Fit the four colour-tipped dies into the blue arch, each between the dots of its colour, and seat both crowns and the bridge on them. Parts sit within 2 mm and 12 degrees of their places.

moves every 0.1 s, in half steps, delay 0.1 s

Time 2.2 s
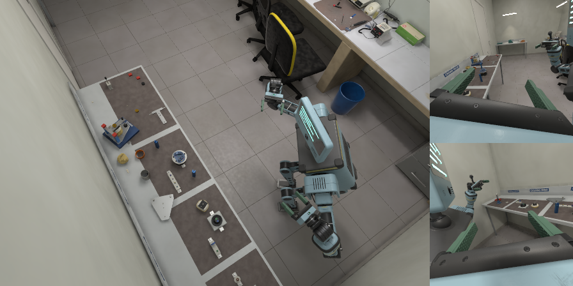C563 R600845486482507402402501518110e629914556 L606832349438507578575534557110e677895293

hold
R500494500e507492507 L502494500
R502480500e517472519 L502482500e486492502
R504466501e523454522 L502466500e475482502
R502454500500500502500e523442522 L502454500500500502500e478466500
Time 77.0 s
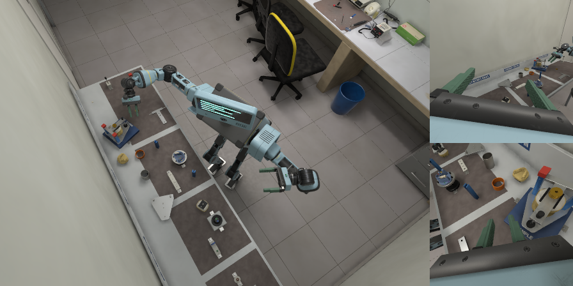C563 R379883496513570429402500481030e432867577 L567810363400507494497534594110e648877382

hold
B499497500
B497492500
B495486500
B493481500
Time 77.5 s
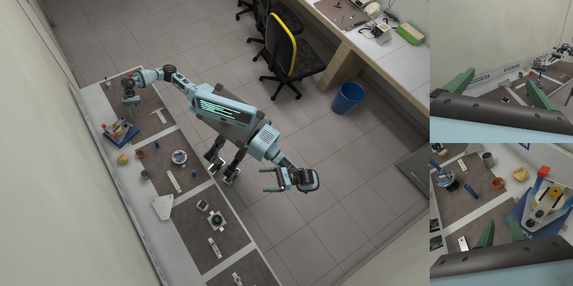C563 R379883497513570430402500482030e432867578 L566810364400507494497534594110e647877384

B492476500
B490472500
B489469499
B488467499
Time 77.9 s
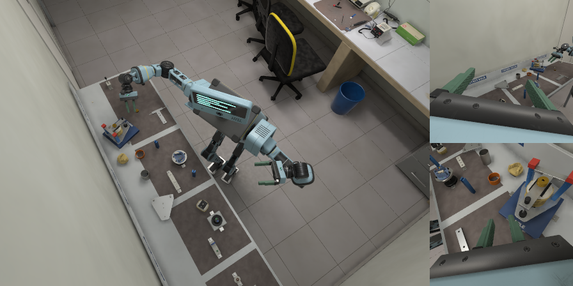C563 R373883507513570430402500482030e426867588 L560810374400507494497534594110e641877393

B488466500
B488465500
B488465500
B488467500
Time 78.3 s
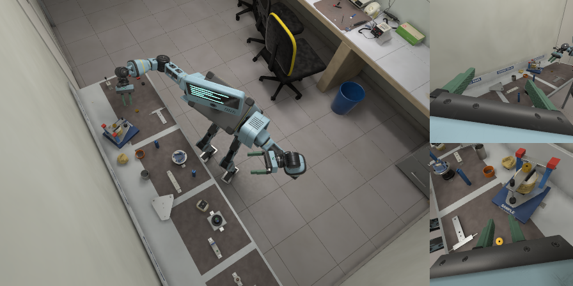C563 R365883521513570429402500482030e418867601 L552810387400507494497534594110e633877406

B489470500
B490473499
B492477499
B494481500
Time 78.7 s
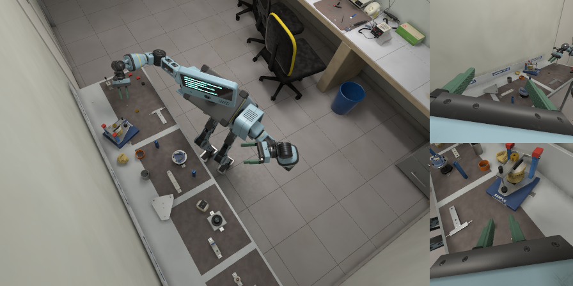C563 R357883534513570429402500482030e410867614 L544810400400507494497534594110e625877419

B495486500
B497492500
R502498498500498500500
hold
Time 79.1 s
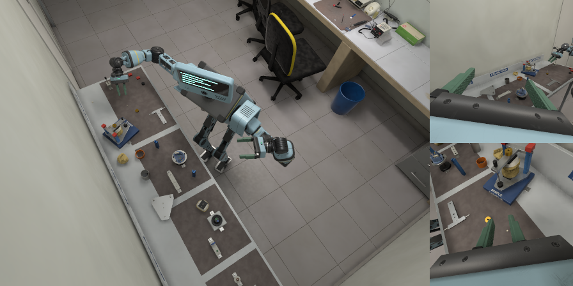C563 R353883540513570429402500482030e407868620 L540810406400507494497534594110e621877425

R500500498500500500500
hold
hold
hold
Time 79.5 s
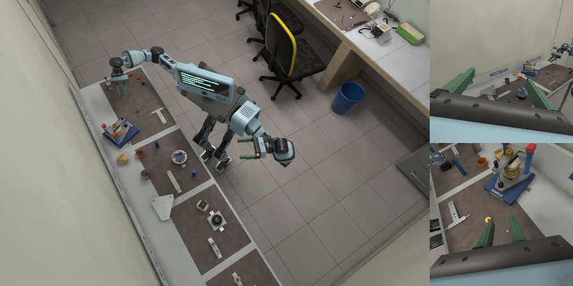C563 R354883539513569429402500481030e407867620 L540810406400507494497534594110e621877424

hold
R500516498
R500538498
R500562498
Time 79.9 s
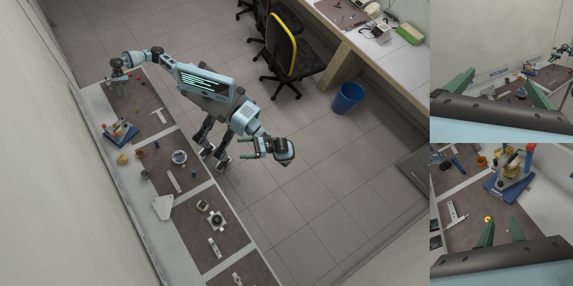C563 R354886539513570429402500481030e407868620 L540810406400507494497534594110e621877425

R500578498
R500580498e507508505
R500574500e502512500
R500558500
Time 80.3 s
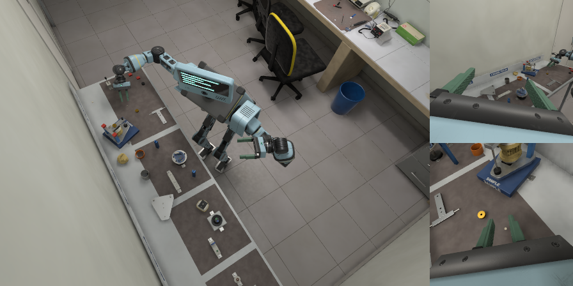C563 R354902539513569429402500481030e409869622 L540810406400507494497534594110e621877425

R500542500
R500530500
R500520500
R500512500
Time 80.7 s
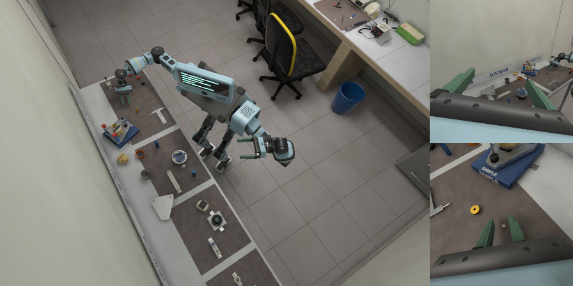C563 R353911539513569429402500482030e409870622 L540810406400507494497534594110e621877424

hold
hold
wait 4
R500502500500502500494
R500504500500506500500
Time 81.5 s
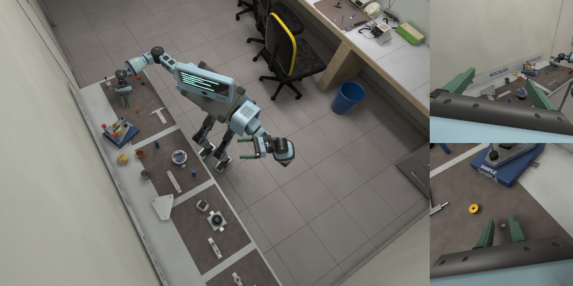C563 R353912539513569429402500482030e409870622 L540810406400507494497534594110e621877424

R500504500500510500500
R498502500500510500500
R498504500500508500500
R500506500500508500500
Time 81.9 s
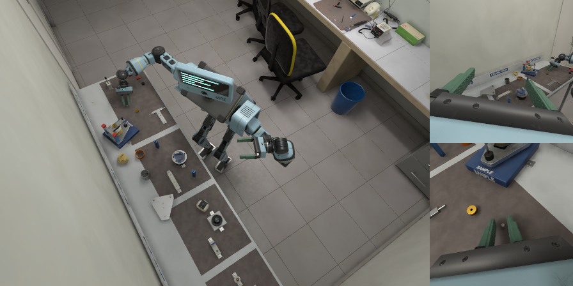C563 R353913539508569429401500489024e410870623 L540810406400507494497534594110e621877424

R500510500500506500500
R500512500
R500514500
R500514500
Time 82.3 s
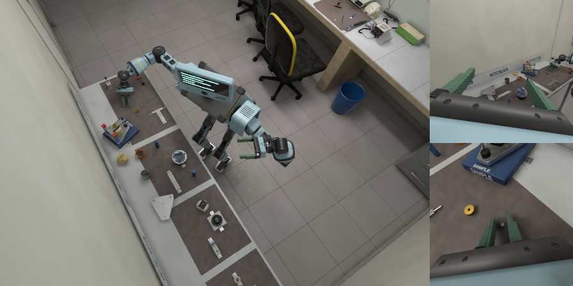C563 R353915539506570428400500492024e411870623 L540810406400507494497534594110e621877424

R500508500
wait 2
R500502500
R500496500502500500482
Re502506500
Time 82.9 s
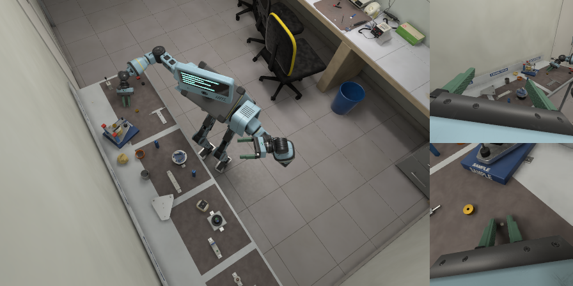C563 R353915539506569428400500492024e411870623 L540810406400507494497534594110e621877425

R500496500
hold
hold
hold
R500486498
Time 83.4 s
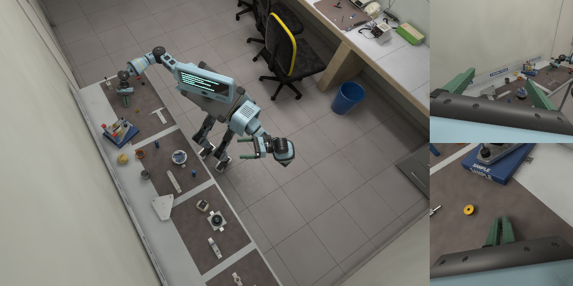C563 R353915539506570429400500492007e411871623 L540810406400507494497534594110e621877425

R503468494500502500500
R509452483
R517438472500502500500
R520422463e493496495
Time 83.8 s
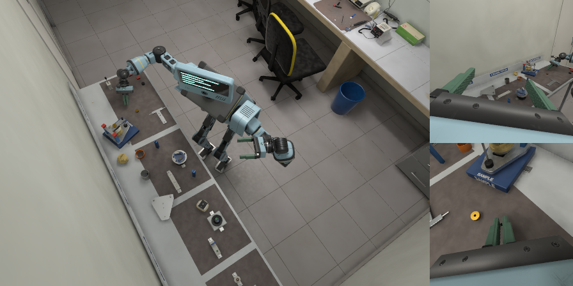C563 R354907536505570428400500493007e412870624 L540810406400507494497534594110e621877425

R525412458500504500500
R529414448500504500500
R535424437500504500500
R541442426500506500500
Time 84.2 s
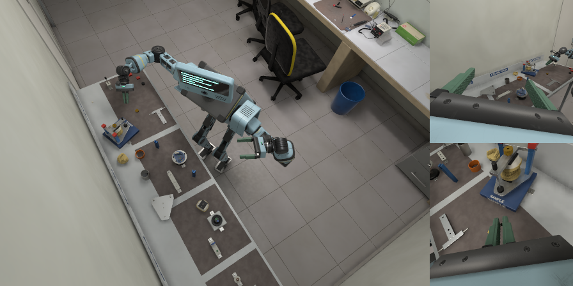C563 R361888526503570429400500495007e409868622 L540810406400507494497534594110e621877425

R548458417500506500500
R553468414500506500500
R551472411500508500500
R551476411500508500500
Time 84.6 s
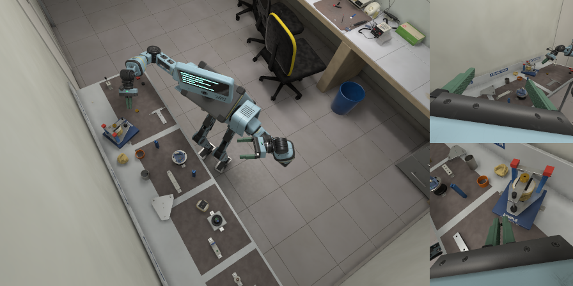C563 R371879508500571429400500500007e402862615 L540810406400507494497534594110e621877425

R551476411500506500500
R553474412500506500500
R553474414500508500500
R553474414500508500500e463456421
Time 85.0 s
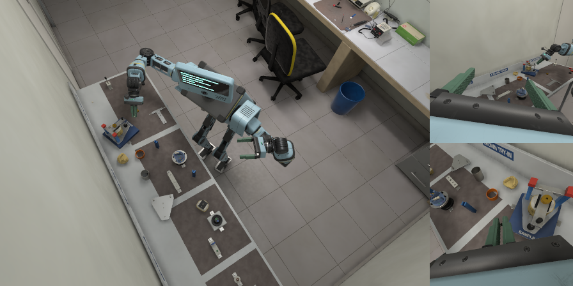C563 R383874488496571430400500506007e392855602 L540810406400507494497534594110e621877425

R553476412500506500500e466450413
R557478412500508500500e473446408
R561486415500508498500
R566490422500510500500
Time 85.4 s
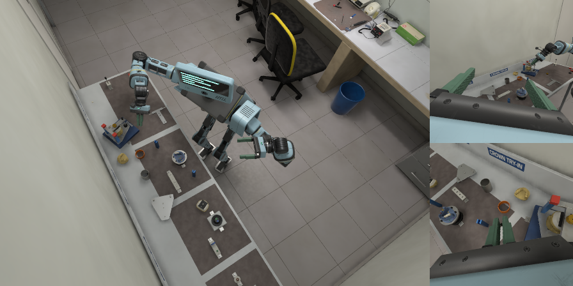C563 R396869469492572431401500511007e384845583 L540810406400507494497534594110e621877425

R571496427498512500500
R579506430498516500500e501458397
R580512436498520500500e512456391
R584518445498522500500e521462386
